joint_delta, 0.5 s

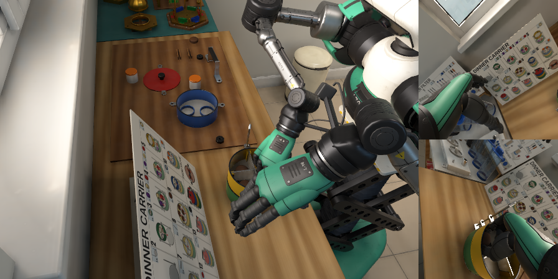R joints 111 15 -100 115 60 -63 65, 402 129 90, 4 -4 -100, 72 69 0, 17, tips 15 25 124, 15 70 126, 7 44 65, -10 41 58, -22 41 52. L joints 95 70 -47 106 78 -97 30, 505 334 315, 0 0 -100, -100 0 0, 96, tips 15 12 123, 21 -106 124, 4 -106 125, -13 -107 122, -28 -104 102. Torso joints 202. Base. Camera 669 597 802, -14 -66 -74, -98 18 2

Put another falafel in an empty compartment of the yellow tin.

R501500499500500502500501t500499500i500501500m500500500r500500500l500500500 L501500501500500499500500 B500500500
